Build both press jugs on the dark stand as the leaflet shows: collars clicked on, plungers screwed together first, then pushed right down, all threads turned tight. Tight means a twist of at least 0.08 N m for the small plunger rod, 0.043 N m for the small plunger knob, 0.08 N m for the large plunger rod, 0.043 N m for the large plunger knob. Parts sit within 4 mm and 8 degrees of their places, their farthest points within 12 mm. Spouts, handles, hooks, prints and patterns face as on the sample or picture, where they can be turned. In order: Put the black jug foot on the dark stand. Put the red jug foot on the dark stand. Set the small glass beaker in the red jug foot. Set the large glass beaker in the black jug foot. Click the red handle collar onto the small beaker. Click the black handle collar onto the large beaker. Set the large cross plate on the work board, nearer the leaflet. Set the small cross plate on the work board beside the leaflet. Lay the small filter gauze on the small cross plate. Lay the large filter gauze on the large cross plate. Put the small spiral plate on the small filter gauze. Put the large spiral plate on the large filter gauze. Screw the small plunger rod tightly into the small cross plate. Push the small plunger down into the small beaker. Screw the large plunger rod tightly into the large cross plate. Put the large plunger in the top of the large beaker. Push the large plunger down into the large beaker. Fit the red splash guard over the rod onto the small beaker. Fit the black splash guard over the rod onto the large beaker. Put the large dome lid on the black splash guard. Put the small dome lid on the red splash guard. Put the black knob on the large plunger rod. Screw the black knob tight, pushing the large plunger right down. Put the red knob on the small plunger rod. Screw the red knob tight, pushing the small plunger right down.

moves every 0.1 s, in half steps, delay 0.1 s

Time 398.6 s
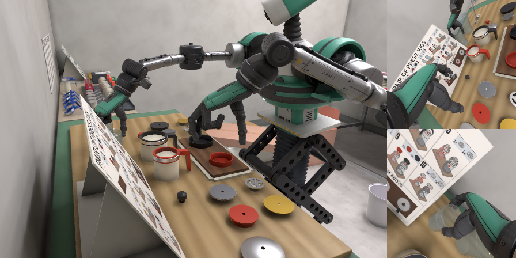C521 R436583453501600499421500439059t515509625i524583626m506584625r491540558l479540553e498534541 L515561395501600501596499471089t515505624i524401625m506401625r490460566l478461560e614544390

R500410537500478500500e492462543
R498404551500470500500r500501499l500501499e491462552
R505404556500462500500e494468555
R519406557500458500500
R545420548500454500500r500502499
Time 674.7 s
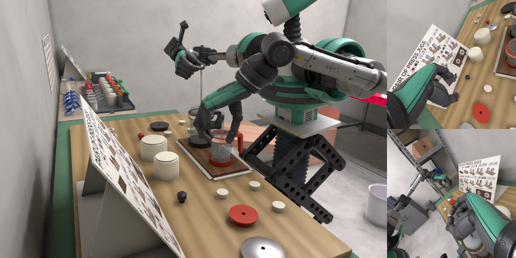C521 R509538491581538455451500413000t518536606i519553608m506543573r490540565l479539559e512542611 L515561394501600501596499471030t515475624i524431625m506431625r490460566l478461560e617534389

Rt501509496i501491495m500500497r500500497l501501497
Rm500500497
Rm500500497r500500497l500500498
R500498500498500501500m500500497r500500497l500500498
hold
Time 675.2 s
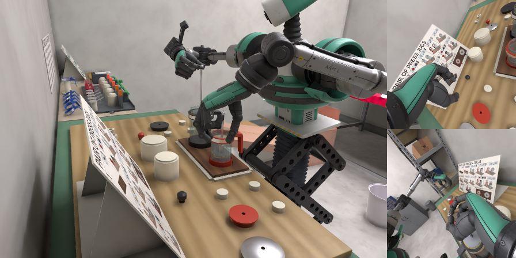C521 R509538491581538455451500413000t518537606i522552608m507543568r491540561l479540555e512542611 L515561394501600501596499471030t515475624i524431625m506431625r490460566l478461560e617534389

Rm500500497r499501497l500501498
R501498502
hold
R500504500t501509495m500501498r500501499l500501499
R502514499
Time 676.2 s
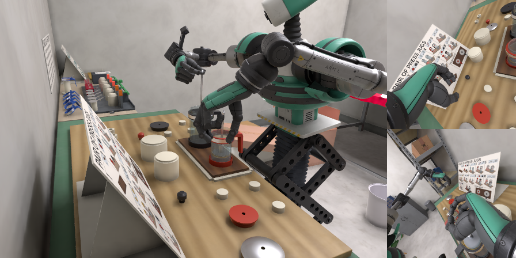C521 R509544491581538455451500413000t519536606i522552608m506545562r490543556l478542551e512543611 L515561394501600501596499471030t515475624i524431625m506431625r490460566l478461560e617534389

R500532500
R500532500e504500505
R500532500e504500505
R500532500
R500534500
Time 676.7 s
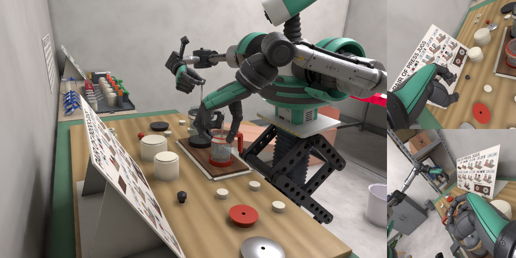C521 R509552491581538455451500413000t519536606i522552608m506545562r490543556l478542551e513545611 L515561394501600500596499471030t515475624i524431625m506431625r490460566l478461560e617534389

R500532500
R500528500
R502520499
hold
Rt501509495i499491494
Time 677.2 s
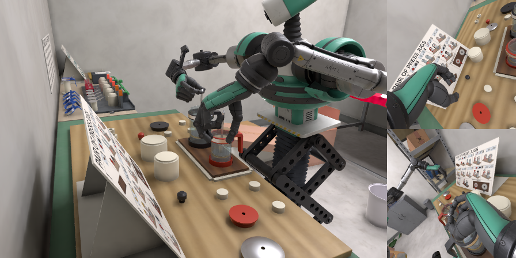C521 R509560490581538455451500413000t519536606i522552608m506545562r490543556l478542551e514547611 L515561394501600501596499471030t515475624i524431625m506431625r490460566l478461560e617534389

hold
hold
Rt501505498i499495497
Rt499500500i501500500
Rt500499500i500501500
Rt500498500i501501500
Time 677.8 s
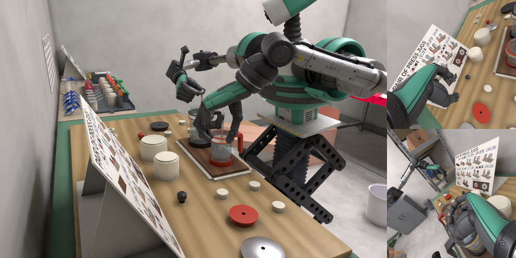C521 R509560490581538455451500413000t519536606i521553608m506545562r490543556l478542551e514548611 L515561394501600500596499471030t515475624i524431625m506431625r490460566l478461560e617534389

Rt500498500i500502500
Rt500497501i500503500m500500501
Rt499492501i499512499m500499505r500498504l500499501
Rt499491500i498513500m500498507r500499503l501498505
Rt499494499i498510500m500498507r500498507l500499504
Rt500499499i498504500m500500506r500499504l500499503
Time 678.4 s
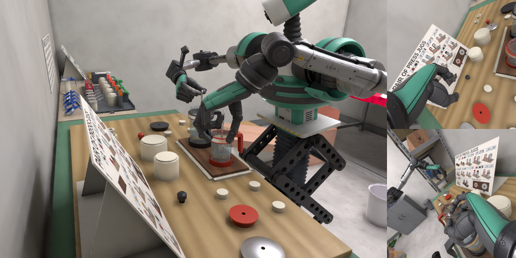C521 R509560490581538455451500413012t518527607i521564608m506544567r490542559l478540553e514548611 L515561394501600501596499471030t515475624i524431625m506431625r490460566l478461560e617534389

Rt500501500i498501500m500500505r500500504l500500502
Ri498500500r500500502
Rr500500502l500500502
Rt499500500r500500502
Rr500500502l500500502
Rr500499501
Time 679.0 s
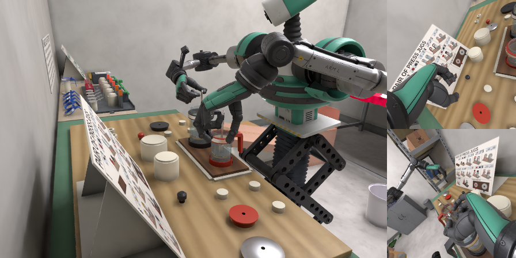C521 R509560490581538455451500413014t517526606i517568608m506543574r490541565l478540558e514548611 L515561394501600501596499471030t515475624i524431625m506431625r490460566l478461560e617534389

Rr500499501l501500501
R495492504 L503506500500502500500t500507500i500494500m500494500
R488478507 L509516498500504500500t500512500i500488500m500488500
R479464512l500499501 L516534494498510501500t500517500i500484500m500484500
R470454517 L524552491498514501500t500518500i500482500m500482500
R460452523503500503500 L529568488500518500500t500515500i500486500m500486500
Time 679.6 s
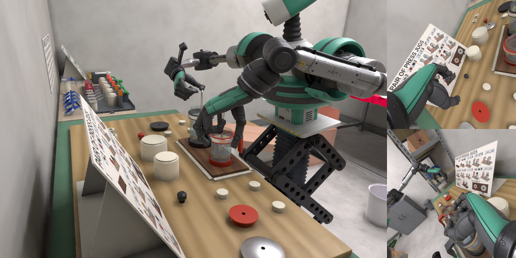C521 R507556492581538455451500413014t517526606i517567608m506543574r490540566l479539559e514546612 L516565394501600500594499467052t515486624i524420625m506420625r490460566l478461560e620535390

R452458530505500509500 L532578486500520500500i500491500
R444472539511498519500 L536584483500522500500
R437494550520498536500 L538586484500522500500
R431510558527498548500 L535582486501522502500
R426516562529498554500 L531574487501520502500
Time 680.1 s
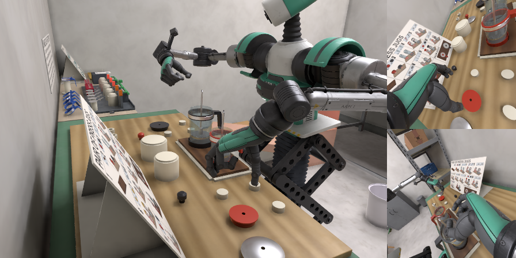C521 R493549501574553459452500413014t517526606i517567608m506543574r490540566l478539560e513542612 L525586390501600500587499450081t515501624i524405626m506406625r490460566l478461560e627537391

R428516563531498555500e501474504 L525558489502514499500
R428516563531498555500e504472507 L518540493500510500500
R428518563531496555500e505482506 L512524495500506500500
R429518562531496555500 L506510498
R435518557527498551500
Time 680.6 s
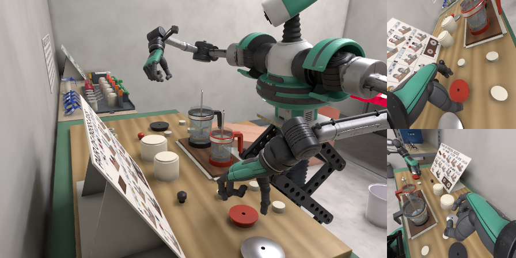C521 R472555519538590480453500412014t517526606i517567608m506543574r490540566l478539560e514536613 L531600388500600501580500440081t515501624i524405626m506406625r490460566l478461560e628538391

R445518549522500545500
R457514539517500536500
R471510527513498525500
R483506514508498516500
R494502505
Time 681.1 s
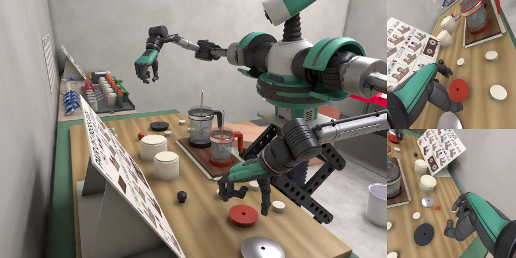C521 R457559532503600498454499411014t517526606i517567608m506543574r490540566l478539560e516535616 L532600388500600501580500440081t515501624i524405626m506406625r490460566l478461560e628538391

hold
hold
hold
L500514500
L498528501
L498534501
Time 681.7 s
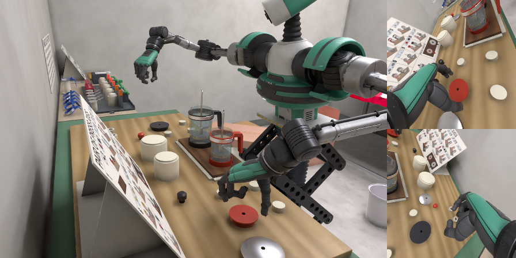C521 R456559532500600499454499411014t517526606i517567608m506543574r490540566l478539560e517535616 L532601388500600501580500440081t515501624i524405626m506406625r490460566l478461560e628538391

L500530500
L501518502
hold
hold
hold
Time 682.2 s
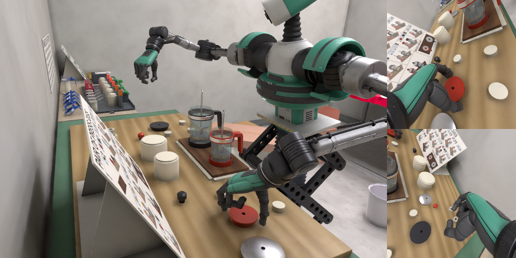C521 R456559532500600499454499411014t517526606i517567608m506543574r490540566l479539560e517535616 L531607388500600501580500440081t515501624i524405626m506406625r490460566l478461560e627539391

Lt500493500i500504500m500505500
hold
Lt500494500i500504500m500505500
Lt500494500i500504500m500505500
Lt500494500i500504500m500505500
Li500504500m500505500
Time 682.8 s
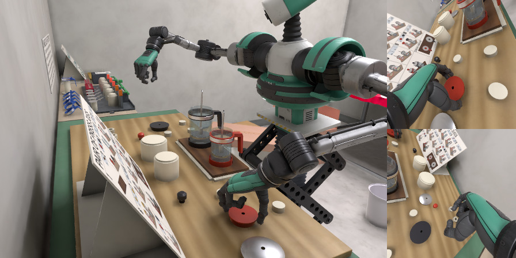C521 R456559532500600499454499411014t517526606i517567608m506543574r490540566l478539560e517535616 L531607388500600501580500440068t515494624i524410626m506412625r490460566l478461560e627539391

Lt499500500i500504500m501500500
Li500504500
Lt500498500i500499500m500501500
Lt501492500i500501500m500503500r500500499l500500499
Lt501487500i499503500m500505500r500500497l501500497
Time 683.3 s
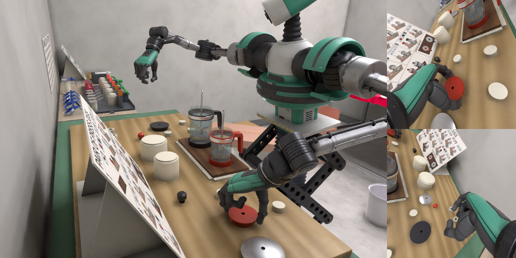C521 R456559532500600499454499411014t517526606i517567608m506543574r490540566l478539560e517535616 L531607388500600501580500440066t515494624i524414626m507412625r490460566l478461560e627539391

Lt501486500i499505500m500506500
Lt501488500i499506500m500507499r500500497l501499497
Lm500508499r500500497l501499497
hold
Lt500488499r500500497l500500498
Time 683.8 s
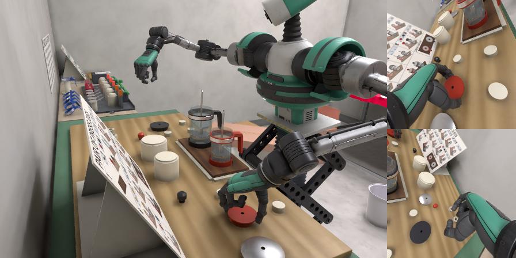C521 R456559532500600499454499411014t517526606i517567608m506543574r490540566l478539560e517535616 L531607388500600501580500440063t516491625i524414626m506413625r490460561l479460555e627539391

hold
L500490500r500499497l500500498
L500474500
L500450503500502500500
L499428511500506500500r499499498l500499499
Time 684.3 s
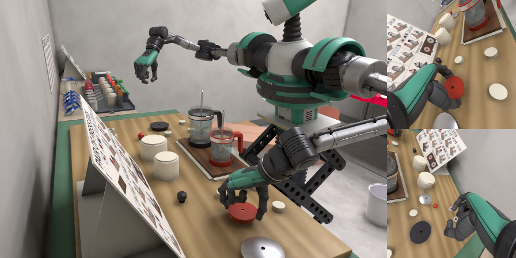C521 R456559532500600499454499411014t517526606i517567608m506543574r490540566l479539560e517535616 L531604388500600501580500440063t515491624i524414626m506413625r490459558l479460552e628539391

L495410519500510500500
L495400528499514498500
L494396531499516498500
L494396534500516500500r500499499l500499499
L494396534500516500500
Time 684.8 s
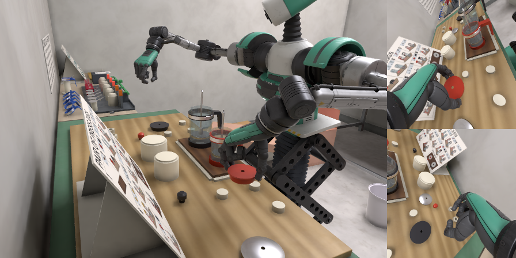C521 R456559532500600499454499411014t517526606i517567608m506543574r490540566l479539560e517535616 L530579394500600500573500431063t515491624i524414626m506413625r490458556l478459551e627536391

L494396534502516499500e468488493
L493398535502516499500e464484494
L492400540500516500500
L489420559500516500500
L483452582500516500500
